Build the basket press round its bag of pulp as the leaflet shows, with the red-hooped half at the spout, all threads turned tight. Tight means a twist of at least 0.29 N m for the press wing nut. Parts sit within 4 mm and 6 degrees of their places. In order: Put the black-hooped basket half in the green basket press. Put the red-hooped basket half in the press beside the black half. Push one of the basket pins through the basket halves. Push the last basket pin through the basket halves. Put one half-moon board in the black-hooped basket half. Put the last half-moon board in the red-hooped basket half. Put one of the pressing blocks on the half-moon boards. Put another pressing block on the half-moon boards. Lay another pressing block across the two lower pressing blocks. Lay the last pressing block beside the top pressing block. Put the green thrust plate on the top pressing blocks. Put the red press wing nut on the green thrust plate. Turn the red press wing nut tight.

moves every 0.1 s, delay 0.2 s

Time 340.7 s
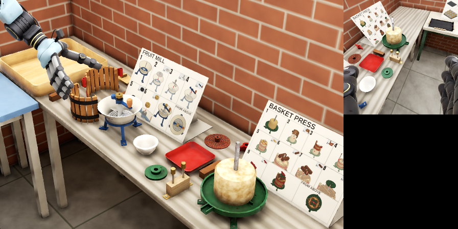C532 R422697629577553464455505411152t500408676i530590678m500590678r470590678e311564626

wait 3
Re498500506
hold
Re497500507
hold
Re497500507
hold
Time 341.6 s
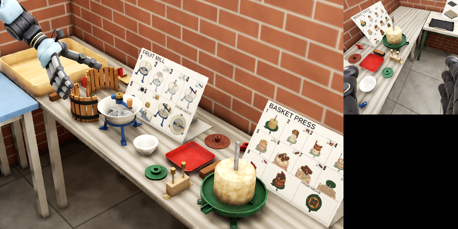C532 R422697629577553464455505411152t500408676i530590678m500590678r470590678e310564629

Re497500507
hold
Re498500506
hold
Re498500507
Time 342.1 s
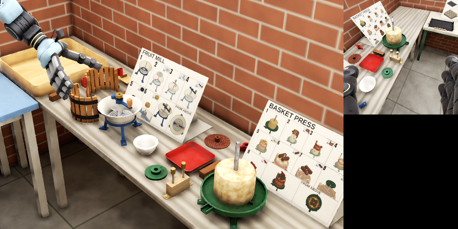C532 R422697629577553464455505411152t500408676i530590678m500590678r470590678e309564631

hold
Re497500507
hold
Re497500507
hold
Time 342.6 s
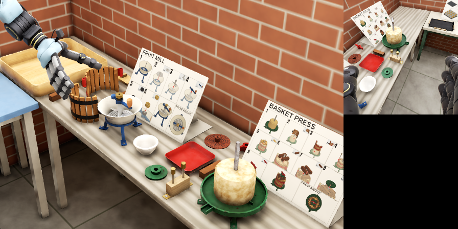C532 R422697629577553464455505411152t500408676i530590678m500590678r470590678e308564634

Re498500507
hold
Re497501507
hold
Re497501508
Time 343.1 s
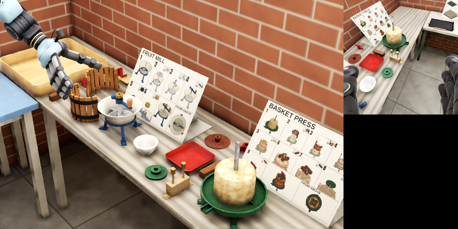C532 R422697629577553464455505411152t500408676i530590678m500590678r470590678e307564636

hold
Re497500509
hold
Re497501509
hold
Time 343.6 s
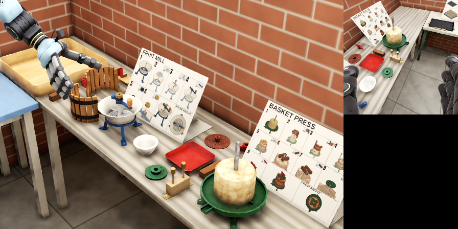C532 R422697629577553464455505411152t500408676i530590678m500590678r470590678e305564640

Re497501509
hold
Re496501510
hold
Re496502511
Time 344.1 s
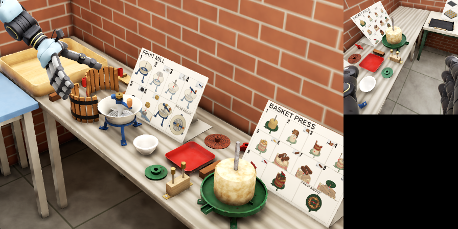C532 R421697629577554464455505411152t500408676i530590678m500590678r470590678e304564644

Re497502511
Re496502512
Re497502511
Re496502512
Re496502512
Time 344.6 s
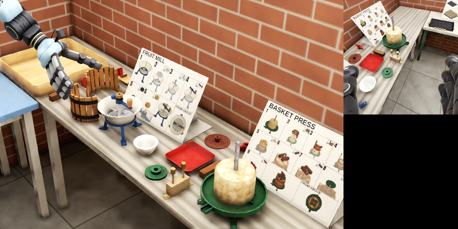C532 R422697629577554464455505411152t500408676i530590678m500590678r470590678e302565649

Re496503513
Re496503513
Re496503514
Re496504515
Re495504515
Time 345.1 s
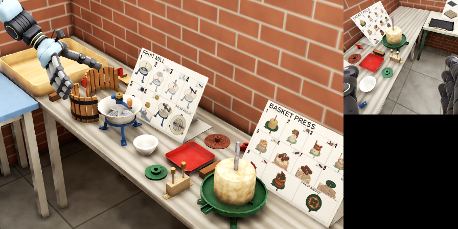C532 R422697629577554464455505411152t500408676i530590678m500590678r470590678e300566655

Re495505516
R503499500500499501500
R510499501501498504500e500502506
R519498501503497507500e504502503
R527499502504495511500e509505510
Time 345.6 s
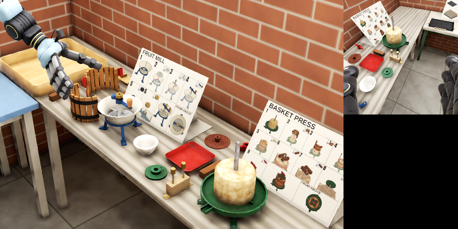C532 R422697629576554465456505410152t500408676i530590678m500590678r470590678e299568661

R532499503504493513500e514510521
R535499503504492515500
R536498504505492515500
R538497504504492516500
R538498503504492516500
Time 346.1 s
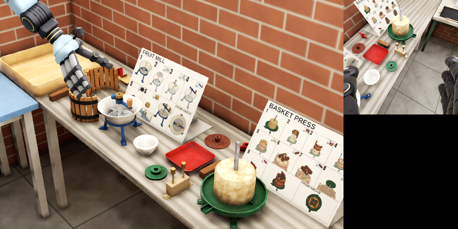C532 R437697630566571476464502407152t500408676i530590678m500590678r470590678e307575674

R535499503503492515500
R529499503503494512500
R521499501502495509500
R514500502502497506500
R507500501501498503500
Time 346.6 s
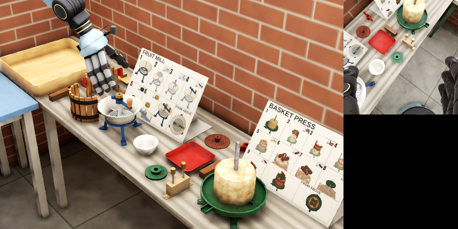C532 R453696632549586487475500403152t500408676i530590678m500590678r470590678e325587684

hold
hold
hold
hold
B500500497
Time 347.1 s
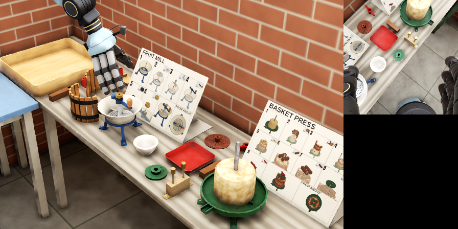C532 R456697633546588489478500403152t500408676i530590678m500590678r470590678e328587683

B500500488
B500500476
R501500498 B500500463
R501500498 B500500452
B500500442
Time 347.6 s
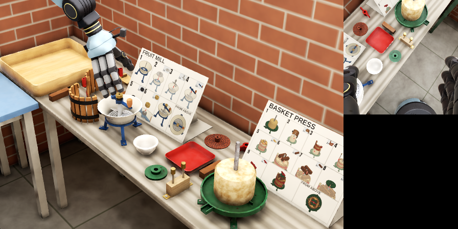C532 R457697622545588486472500404152t500408676i530590678m500590678r470590678e332588680

R500500498 B500500433
B500500427
B500500423
B500500421
B500500420
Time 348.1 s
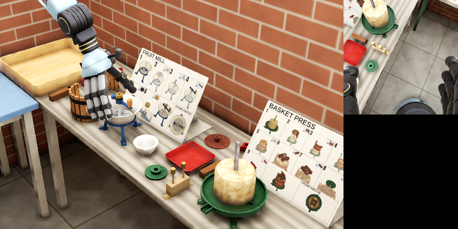C532 R455697578541588477451500413152t500408676i530590678m500590678r470590678e346587663

B500500423
B500500427
B500500434
B500500442
B500500453
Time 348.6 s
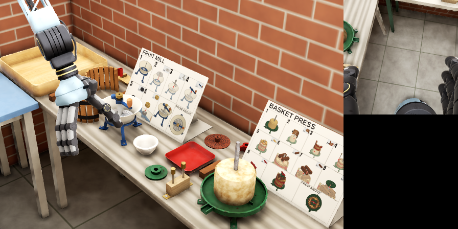C532 R440697532534588467430500429152t500408676i530590678m500590678r470590678e358587642

R500499501 B500500464
B500500476
R501500502 B500500488
R501500502 B505500497
B514500501
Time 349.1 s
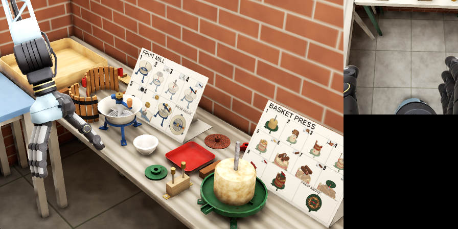C532 R430696513530588463422500437152t500408676i530590678m500590678r470590678e361587631

B525500501
B536500501
B546500500
B556500500
B563500500
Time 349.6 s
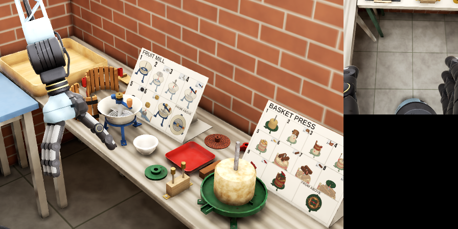C532 R444696515530588463422500437152t500408676i530590678m500590678r470590678e374587633

B568500500
B571500500
B573500500
B574500500
B571500500
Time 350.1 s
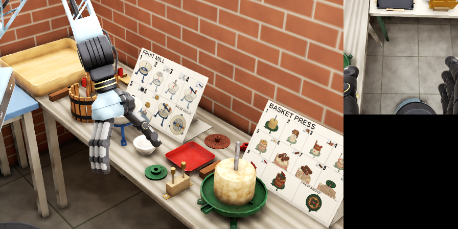C532 R474696518530588463422500437152t500408676i530590678m500590678r470590678e400587636

B567500500
B561500500
B554500500
B544500500
B534500500
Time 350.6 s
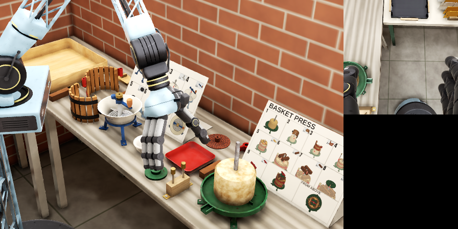C532 R510697522529588463422500437152t500408676i530590678m500590678r470590678e440587641

B523500500
B512500500
B503500507
B499500520
R500500501 B499500531
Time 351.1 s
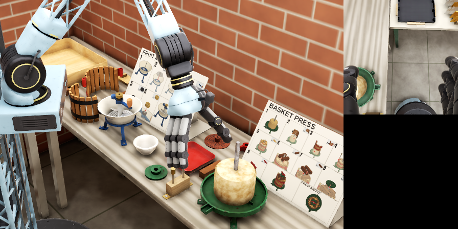C532 R520697524530588463422500437152t500408676i530590678m500590678r470590678e450588643

R501500502 B500500529
hold
hold
R499500498
hold
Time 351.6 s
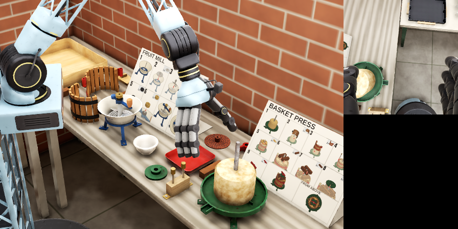C532 R526696536532588465427500432152t500408676i530590678m500590678r470590678e448588649

hold
hold
R500500501
R501502503501501499500
R502504507502501498500
R503506510502501498500
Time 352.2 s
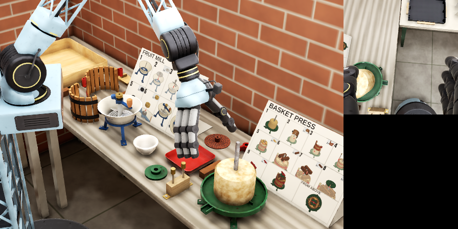C532 R526696535532588466427500432152t500408676i530590678m500590678r470590678e448587649

R504507514503502497500
R506508518504503496500e493494498
R506510522506503495500e490492496
R506511525506503495500e489491496
R506513530507504494500e489492497
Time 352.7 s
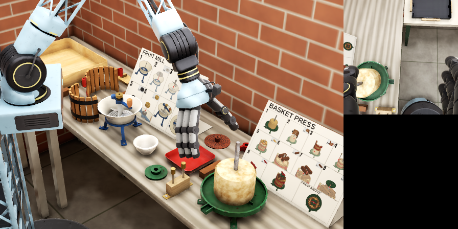C532 R528700541535588468425506434152t500408676i530590678m500590678r470590678e446586649

R507513534508505494500e488491497
R505514537509506494500e486490496
R505513541510506494500e485489495
R504513545511507494500e483488495
R502513549511507493500e482488495
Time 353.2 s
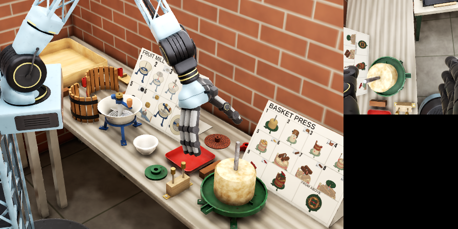C532 R532707558542588477421523444152t500408676i530590678m500590678r470590678e439581647

R500513552512508494500e480488495
R497512555512508495500e479487494
R494510557513509495500e478487493
R490510559513509496500e477487493
R486509562514510497500e476487493
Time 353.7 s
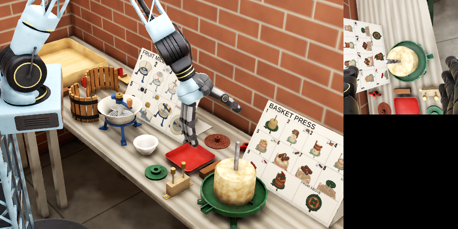C532 R532713584549586488417541461152t500408676i530590678m500590678r470590678e429575645

R483508565514510498500e475488492
R478506567514509499500e473487492
R473505569513508500500e472488492
R469503571512507501500e472488493
R465502573512505502500e473490493
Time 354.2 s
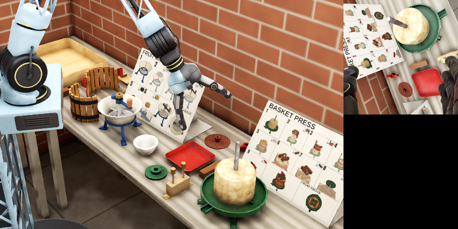C532 R524717616552585499415551487152t500408676i530590678m500590678r470590678e416569641

R462501574511503502500e474491494
R459501574510501503500e475493495
R457501574509498503500e477494496
R456500573507495503500e480495496
R454499571506492503500e482496498
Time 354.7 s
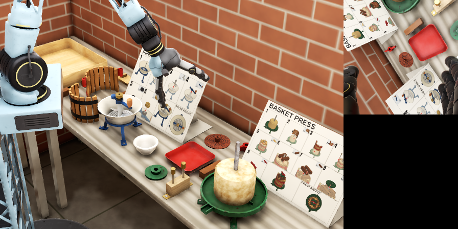C532 R506717654550586511413550503152t500408676i530590678m500590678r470590678e403564638

R452500568504490503500e484497499
R450500566503488502500e486498500
R448500562503487502500
R446499559503487502500
R445498555503488502500
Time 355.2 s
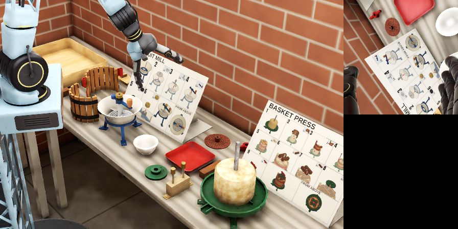C532 R482717689544587524412547494152t500408676i530590678m500590678r470590678e394562637

R445498552503490502500
R446497549504493503500
R446497548505498505500e495499502
R447496545506503507500
R450496542508508510500
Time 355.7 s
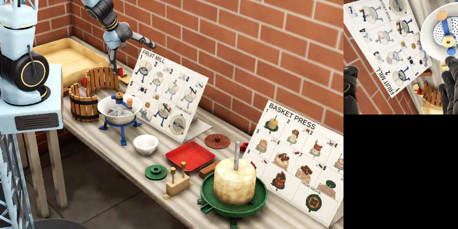C532 R457715713538586533412545483152t500408676i530590678m500590678r470590678e388562638

R453497538508511511500
R460498530507512511500
R465498526506513511500
R466498523505512511500
R466499520504512511500
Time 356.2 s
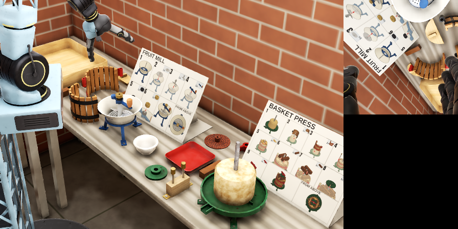C532 R431713734530587538405531503152t500408676i530590678m500590678r470590678e386562641

R467499518504512510500
R467499516503512510500
R467499514502510510500
R468499512502510510500e504501503
R469499511502509510500
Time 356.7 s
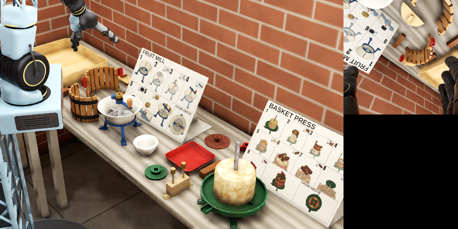C532 R414712744523589538404514525152t500408676i530590678m500590678r470590678e385562644

R471499509501509509500
R472499508501507508500
R474499507501507508500
R477499505501506507500
R479499505500505507500
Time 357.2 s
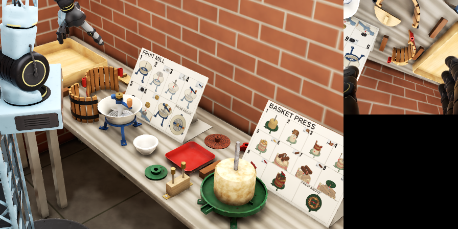C532 R401712748516591538408500539152t500408676i530590678m500590678r470590678e386562645

R480499504500504506500
R484499503500504505500
R487499502500503504500
R490500502500503503500
R493500501500502502500
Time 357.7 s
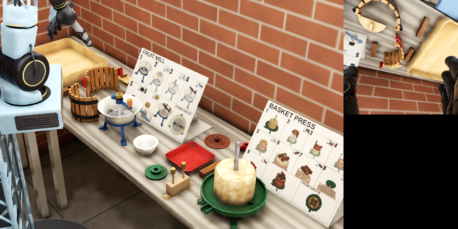C532 R390711751509592537413490548152t500408676i530590678m500590678r470590678e386563646

R495500500
R498499500500500501500
hold
hold
hold
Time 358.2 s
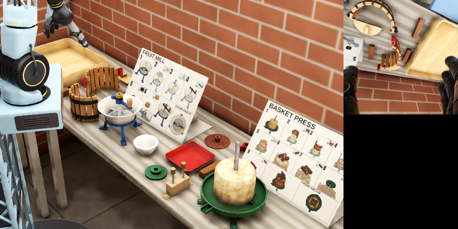C532 R387711751508593537415487550152t500408676i530590678m500590678r470590678e386563646

hold
R500509497499497499500t500503500i500497500m500497500r500497500
R499519494499493498500t500507500i500493500m500493500r500493500
R498529492499489496500t500510500i500490500m500490500r500490500
R499532491499488495500t500511500i500490500m500490500r500490500
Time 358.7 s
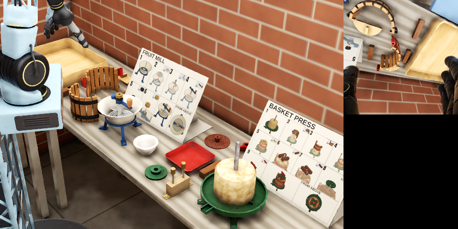C532 R387715750507593536412489546152t500411676i530587678m500587678r470587679e387563649

R498531491499489496500t500509499i500490499m500490499r500490499
R498524493499491497500t500508499i500490499m500490499r500490499
R499519494499493498500t500506500i500489500m500489500r500489500e501505516
R499516495500493497500t500506500i500489500m500489500r500489500e500504515
R500517495500494498500t500507500i500489500m500489500r500489500
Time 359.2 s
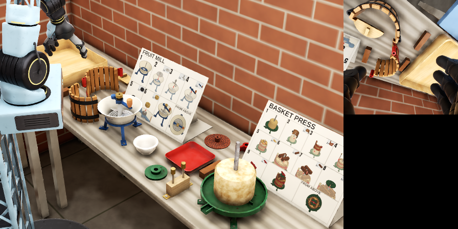C532 R386728747506593536405495530123t500424676i530570678m500570678r470570678e388566660

R499517495500493498500t500508500i500488500m500488500r500488500
R499515495499494498500t500508499i500488500m500488500r500488500e492505515
R499512496500495498500t500509499i500488500m500488500r500488500e497505512
R500511496500496498500t500509500i500488500m500488500r500488500e504505511
R499513496500495498500t500510500i500488500m500488500r500488500e509506512
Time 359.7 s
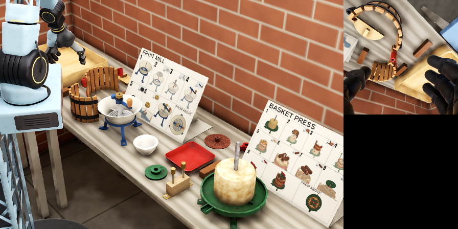C532 R385736745506593536402498520096t500434676i530553678m500553678r470553678e386568667

R499513497500495498500t500511500i500488500m500488500r500488500
R500511498500496498500t500511500i500488500m500488500r500488500
R500510497500496499500t500510500i500489500m500489500r500489500
R499511497500496499500t500510500i500495500m500495500r500495500
R500514497500495498500t500511500i500495500m500495500r500495500
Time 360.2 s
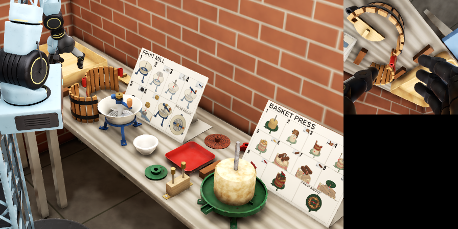C532 R385742743506593536401501513065t500448676i530536678m500536678r470536678e392572673

R500522495500492497500t500512500
R498529494501489496500t500512500i500498500m500498500r500498500
R498528495501492498500t500502500i500498500m500498500r500498500
R499520498501496499500t500509498i500495499m500495499r500495499
R500509499t500502500i500500501m500500501r500500501
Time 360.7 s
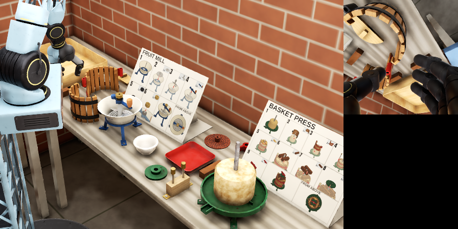C532 R385753741506593537400506500046t500462676i530532678m500532678r470532678e406581684

R500503499t500503500i500499500m500499500r500499500
Rt500508498i500498499m500498499r500498499
Rt500502501i500501500m500501500r500501500
Rt500501500i500502500m500502500r500502500
R500505499t500498501e501503505
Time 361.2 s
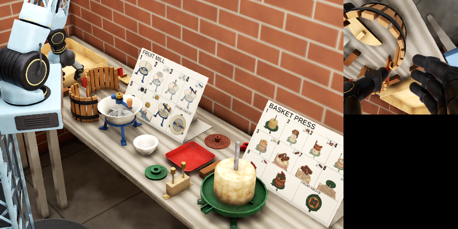C532 R385756741506592538400507499037t500468675i530529677m500529677r470529677e409583686

R500512498
R500520498500499501500
R501523498
R502524498
R500522499
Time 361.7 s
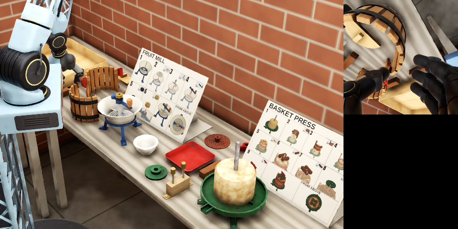C532 R384761740505593537400506498041t500467676i530531678m500531678r470531678e412587691

R499519500500500500500
R500516500
R500510499
hold
hold
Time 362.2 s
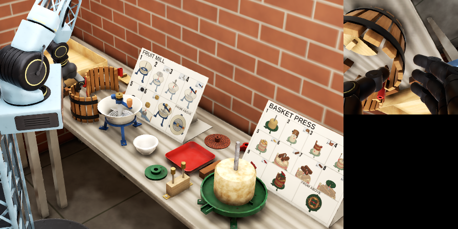C532 R385772740505593537400506498041t500467676i530531678m500531678r470531678e422600701

R500500500
hold
Rt500502500i500498500m500498500r500498500
Rt500505500i500495500m500495500r500495500
hold
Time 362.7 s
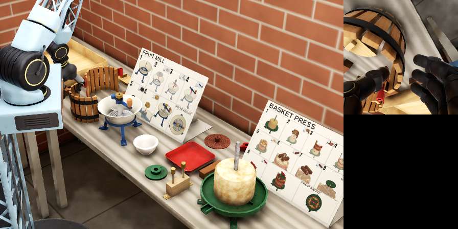C532 R385772740505593537400506498041t500467676i530531678m500531678r470531678e422600701

Rt500505500i500495500m500495500r500495500
Rt500504500i500495500m500495500r500495500
Rt500504500i500495500m500495500r500495500
Rt500504500i500495500m500495500r500495500
Rt500504500i500495500m500495500r500495500
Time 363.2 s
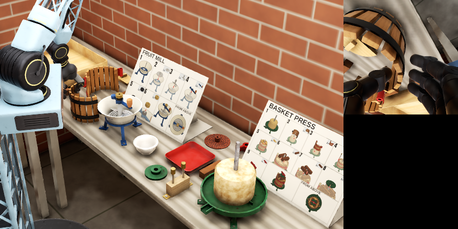C532 R385772740505593537400506498027t500473676i530524678m500524678r470524678e422600701

Rt500504500i500495500m500495500r500495500
Rt500504500i500495500m500495500r500495500
Rt500504500i500495500m500495500r500495500
Rt500504500i500495500m500495500r500495500
Rt500504500i500495500m500495500r500495500
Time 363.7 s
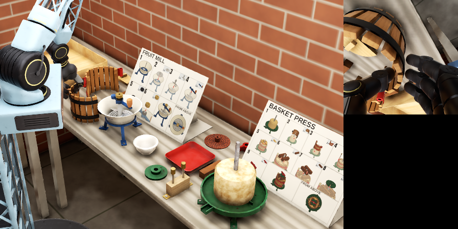C532 R385772740505593537400506498016t500478676i530517678m500517678r470517678e422600701

Rt500504500i500495500m500495500r500495500
Rt500504500i500495500m500500499r500495500
Rt500504500i500495500m500501499r500495500
Rt500499500i500499500m500498500r500500499
Rt500508496i500495497m500493498r500497498
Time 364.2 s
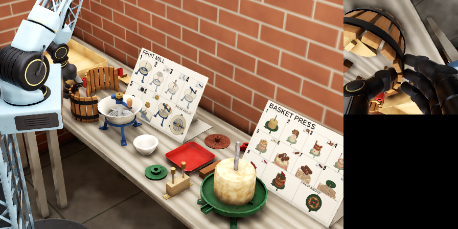C532 R385772740505593537400506498008t500483676i530512678m500514678r470510678e422600701

Rt500516493i500491496m500489497r500493497
Rt500522490i500488494m500487495r500490496
Rt500520490
Ri500488495m500487495
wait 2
R500489500e488486492
R499477500e481474481
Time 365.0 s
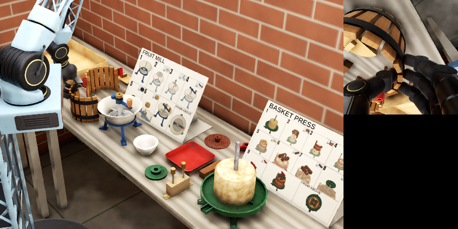C532 R385772740504593537400505498004t500485675i530510678m500513678r470507677e423601701

R495462503500503499500e478464469
R491454504500506499500e479462463
R491452507500509500500e477462460
R491454505499509500500e474465461
R494457504499509500500e467467461
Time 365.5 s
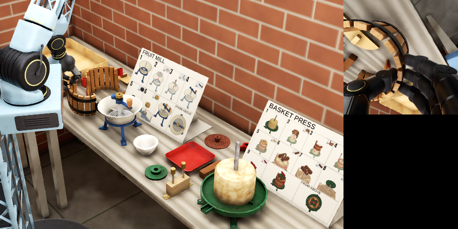C532 R383757741507592538400506503005t500485675i530510678m500513678r470506676e414585687

R499459501500509499500m500486494e463470460
R503461499500510499500e463472459
R506462497500510500500e468477458
R511463495499511500500e473479458
R516463492499512500500e478483456
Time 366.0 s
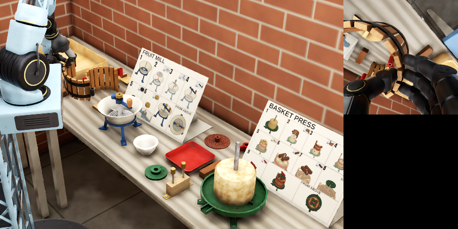C532 R382737742513593536402506520005t500485675i530510678m500513678r470506676e398570666

R522463489500514499500e479485455
R528464485500517499500e477487454
R536466482499520499500m500485494r500494498e473488457
R542470479499521500500e471491462
R547475476499520500500e472494469
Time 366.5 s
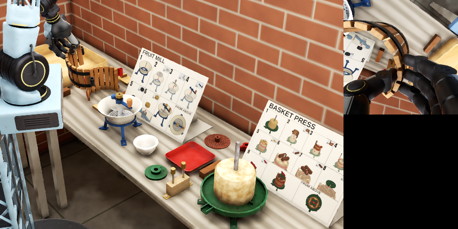C532 R392719737520592532410505543005t500485675i530510678m500513678r470506676e386562643

R550480474499519499500e476497475
R550484473499519499500e481499481
R554486471499520499500e485499486
R561486466499522499500e487499487
R560488464499520499500e492500491
